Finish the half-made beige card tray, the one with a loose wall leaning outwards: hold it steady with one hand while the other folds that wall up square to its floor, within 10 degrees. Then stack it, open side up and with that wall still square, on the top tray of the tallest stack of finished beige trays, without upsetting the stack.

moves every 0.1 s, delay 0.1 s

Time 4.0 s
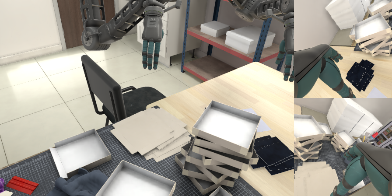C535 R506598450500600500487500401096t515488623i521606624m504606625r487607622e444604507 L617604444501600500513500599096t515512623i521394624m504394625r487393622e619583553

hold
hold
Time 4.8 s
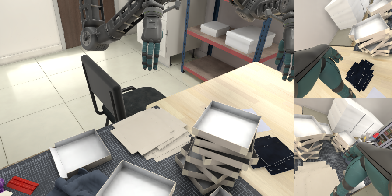C535 R503599449500600500488500401096t515492624i521601625m504602625r488602622e439603506 L613603442501600499516501599085t515504624i521405625m504403625r487403622e619583551

R475510489499497500500t500507500m500495500r500495500e472502504 L462492483498507500500t500487500i500512500m500512500r500512500
R472512488499497500500t500506500i500495500m500495500r500495500 L457492482499507501500t500487500i500512500m500512500r500512500
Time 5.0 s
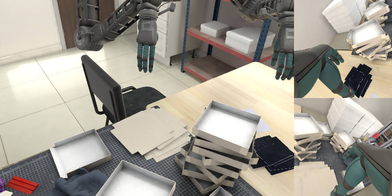C535 R498601446500600500490500401087t515496624i521596626m504600625r488600622e433603507 L605601438501600498521502598071t515496625i521411626m504409625r488408622e621583547

R470512486498496499500t500505500i500496500m500495500r500495500 L453492481498508501500t500488500i500510500m500512500r500512500
R468512485498496499500t500506500i500496500m500495500r500495500 L451494481498509501500t500488500i500511500m500512500r500512500
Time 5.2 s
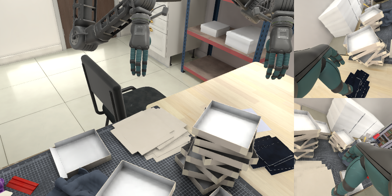C535 R492604443501600498493498400082t515499624i521594626m504597625r488597622e427604509 L595600434500600497527503596056t515489624i521419626m504417625r488416622e623582541

R468512486499496500500t500506500i500496500m500495500r500495500e474502516 L450495482498509501500t500490500i500512500m500512500r500512500
R469512486499496500500t500506500i500496500m500495500r500495500e476502517 L451496484498509501500t500491500i500512500m500512500r500512500
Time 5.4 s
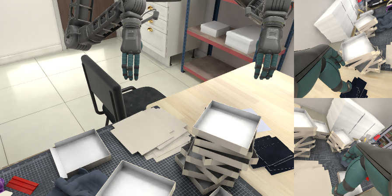C535 R485607440501600498496498400075t515503624i521592626m504594625r488594622e421604512 L584599430499600495533504594042t515482624i521425626m504424625r488424622e625580534

R469513486498495499500t500505500i500496500m500495500r500495500e474500515 L451497485497509501500t500491500i500506500m500511500r500511500
R468513486498495499500t500505500i500496500m500495500r500495500e471498514 L449500486497509501500t500492500i500506500m500505500r500505500
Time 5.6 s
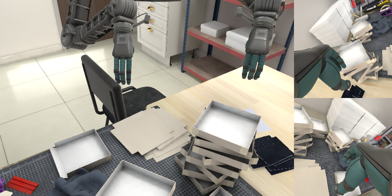C535 R478609437502600496499496400069t515506624i521589626m504591625r488591622e416604515 L574598427499600494540506592030t515477625i521432626m504431626r488431622e627579527

R468512487498495500500t500505500i500496500m500495500r500495500 L448501487498510501500t500497500m500504500r500504500
R469512486498495500500t500505500i500496500m500495500r500495500 L449503488498510502500t500501500i500502500m500501500
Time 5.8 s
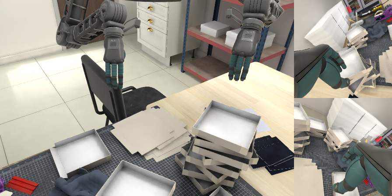C535 R471612434502600495503495400064t515509624i521587626m504588625r488588622e410603518 L562598424498600492546508588024t515473625i521434626m504434625r488433622e626578518

R470513486498495499500t500505500i500496500m500495500r500495500 L449506490497510502500t500493498i500505498m500504499
R469513487498495499500t500504500i500496500m500495500r500495500 L447509493497511502500t500499500i500501500m500501500
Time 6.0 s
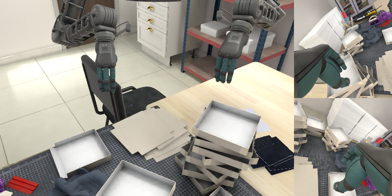C535 R465615431503600494507494400058t515512624i521584626m504585625r488584622e405602521 L551599421496599491552510585023t515473624i521435625m504435625r488435622e623581511

R468513487498495500500t500504500i500496500m500495500r500495500 L448510495498512502500t500493498i500504499m500502499
R469513486498495500500t500504500i500495500m500495500r500495500 L449513496498511502500t501489497i500506499m500503499
